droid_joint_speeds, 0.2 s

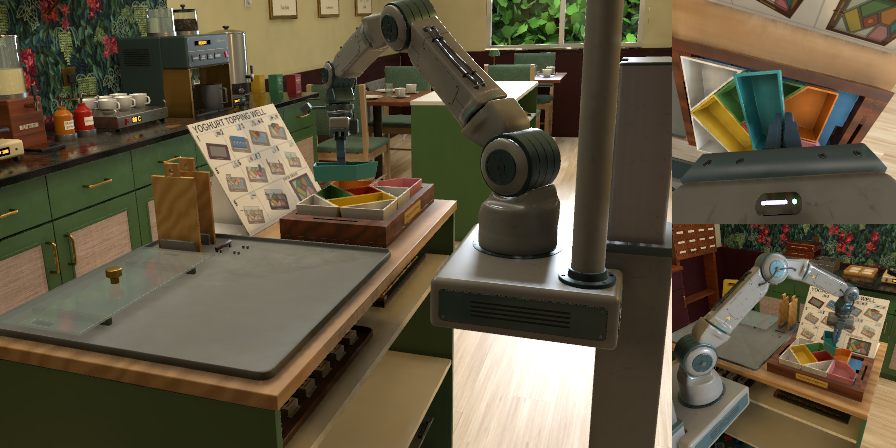R joints 27 43 -14 74 14 69 -62, 556 -330 134, -4 10 -99, 32 -94 -11, 3. Torso joints 537. Base. Camera -136 1302 493, 38 -88 -28, -92 -39 -4

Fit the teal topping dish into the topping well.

[0.36, 0.33, -0.08, -0.61, 0.12, 0.30, 0.19, 1.00, 0.000, 0.000, 0.000, 0.00]
